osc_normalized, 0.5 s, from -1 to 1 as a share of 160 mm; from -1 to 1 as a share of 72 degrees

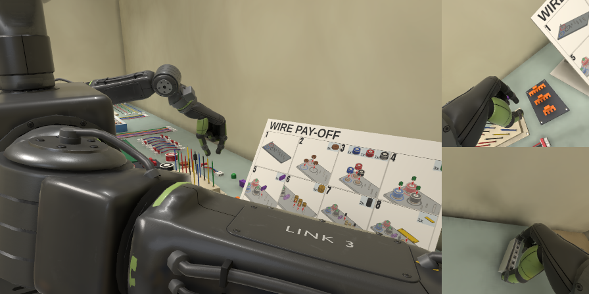R 648 -470 29, 1 1 -100, 83 -55 0, 51, tips 15 2 124, 15 92 127, 6 43 69, -10 40 61, -21 40 55. L 421 387 170, 2 1 -100, -100 -1 -2, 6, tips 15 -32 124, 16 -61 125, 6 -44 74, -10 -40 66, -22 -39 60. Base. Camera 44 -516 424, 39 89 -24, 91 -42 -5

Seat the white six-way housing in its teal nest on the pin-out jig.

[-0.015, 0.021, 0.433, 0.000, 0.000, 0.000, 0.25, 0.000, 0.000, 0.000, 0.000, 0.000, 0.000, 0.000, 0.001, -0.030, 0.001, 0.006, -0.019, -0.002, 0.008, -0.014, 0.000, 0.000, 0.000, 0.000, 0.000, 0.000, 0.87, 0.000, 0.000, 0.000, 0.000, 0.000, 0.000, 0.000, 0.000, 0.000, 0.000, 0.000, 0.000, 0.000, 0.000, 0.000, 0.000, 0.000, 0.000]
